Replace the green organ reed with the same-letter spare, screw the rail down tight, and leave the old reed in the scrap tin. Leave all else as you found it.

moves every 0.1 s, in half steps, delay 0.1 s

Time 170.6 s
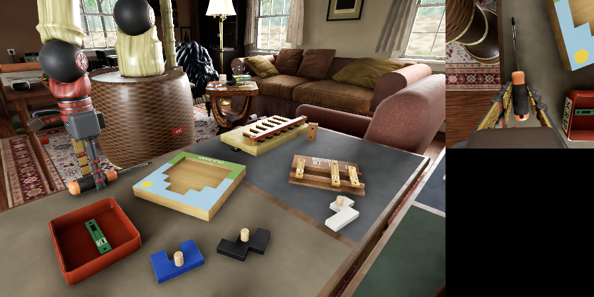C525 R417579382500600500569500427034e419415424

R500502503
R501504504
hold
hold
R500500503
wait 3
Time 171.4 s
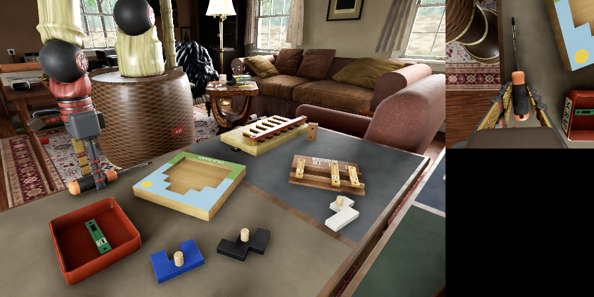C525 R417579382500600500569500427034e419415424

R500502503500500500514
hold
hold
hold
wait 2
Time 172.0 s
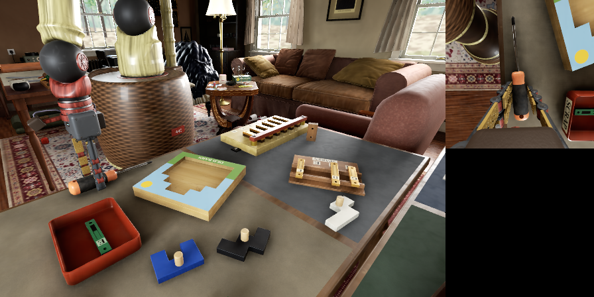C525 R417579382500600500569500427038e419415424

hold
hold
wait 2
R500490503e501486501
R501476504
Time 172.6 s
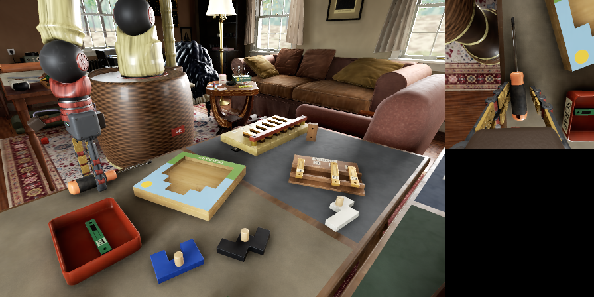C525 R417579383500600500569500427048e419415424

R501454501
R501438504
R500422503
R500418503
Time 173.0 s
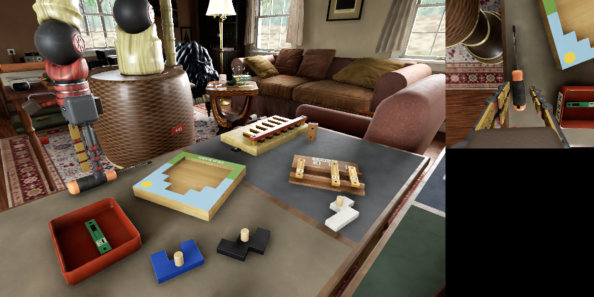C525 R417568383500600500569500427048e420408429

R500422503
R499428501
R500446503
R500464503
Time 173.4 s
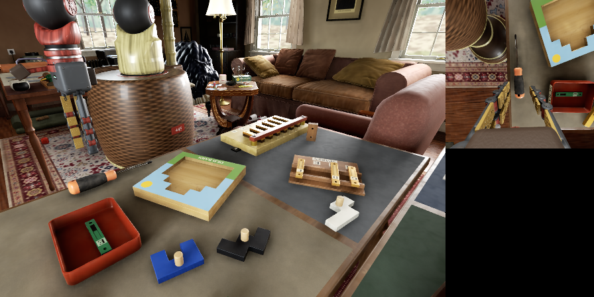C525 R417552383500600499569499427048e421398440

R500484503
hold
hold
hold
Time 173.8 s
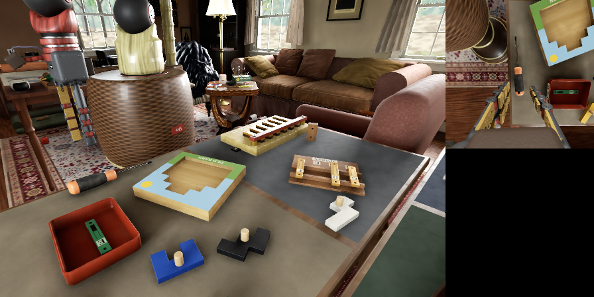C525 R417549383500600500569500427048e421395443

hold
hold
hold
hold
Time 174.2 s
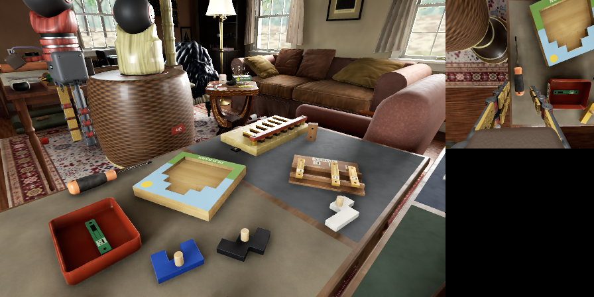C525 R417549383500600500569500427048e421395443

hold
hold
hold
hold
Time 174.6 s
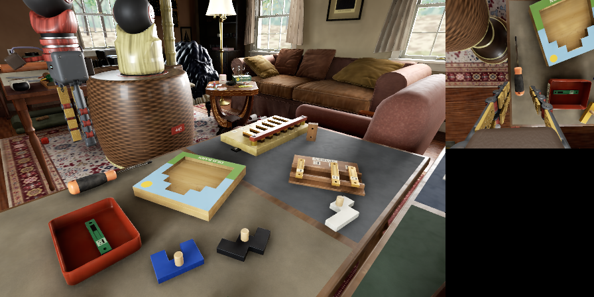C525 R417549383500600500569500427048e421395443

done
